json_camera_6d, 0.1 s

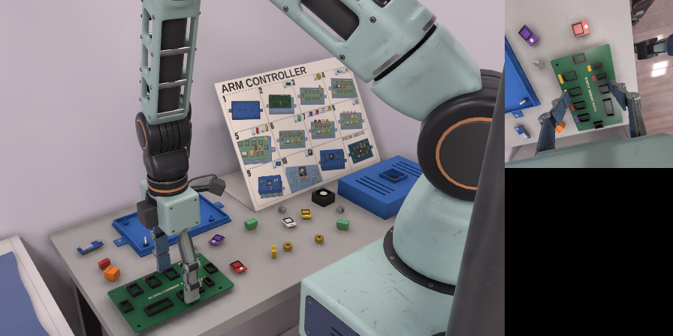R -133 191 880, 1 89 46, 59 37 -72, 88. Base. Camera 598, -1 -89 -45
{"arm": {"position": [-0.133, 0.191, 0.880], "rotation": [0.805, -0.277, 0.525, 0.593, 0.367, -0.716], "gripper": 0.088}, "base": [0.000, 0.000, 0.000]}

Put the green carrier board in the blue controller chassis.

{"arm": {"position": [-0.133, 0.186, 0.878], "rotation": [0.804, -0.277, 0.526, 0.594, 0.367, -0.716], "gripper": 0.079}, "base": [0.000, 0.000, 0.000]}
